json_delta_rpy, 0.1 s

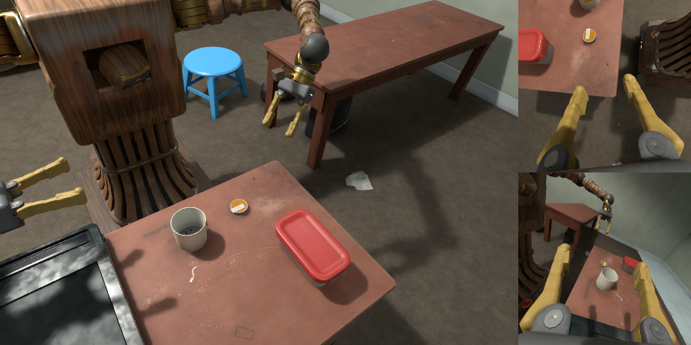R 437 -191 225, -7 100 -7, 98 8 17, 100. L 412 297 135, 19 -57 -80, -95 -30 -2, 59. Camera 930 -143 660, -56 41 -72, 56 83 5

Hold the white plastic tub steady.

{"left": {"position": {"x": 2.5, "y": -8.5, "z": -9.2}, "rotation": {"roll": 3.6, "pitch": 0.1, "yaw": -1.7}, "grip": 0.54}}
